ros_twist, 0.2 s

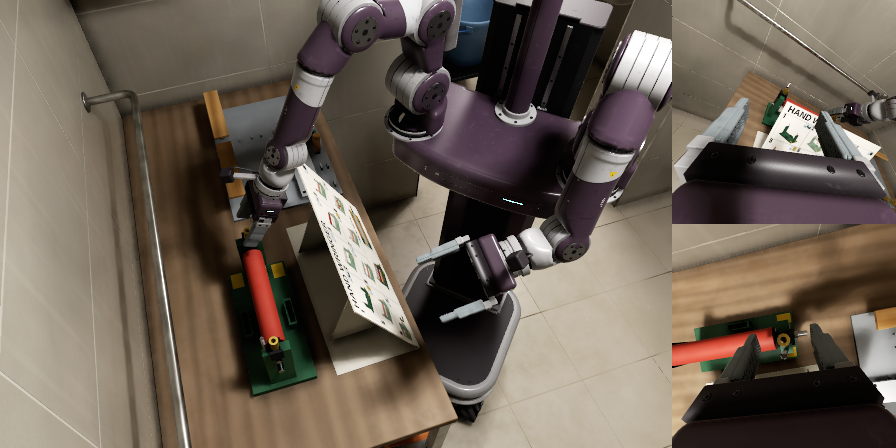R 405 -418 202, 33 -34 -88, -71 -70 0, 70. L 447 15 344, 63 -71 -32, -63 -70 34, 94. Base. Camera 942 119 1170, -52 -31 -80, -47 88 -3

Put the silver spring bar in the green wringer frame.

right_twist: {linear: {x: -0.018, y: 0.023, z: 0.141}, angular: {x: 0.00, y: 0.00, z: 0.00}}
right_gripper: {position: 0.070}
left_twist: {linear: {x: 0.000, y: 0.000, z: 0.000}, angular: {x: 0.00, y: 0.00, z: 0.00}}
left_gripper: {position: 0.094}
cmd_vel: {linear: {x: 0.000, y: 0.000}, angular: {z: 0.00}}
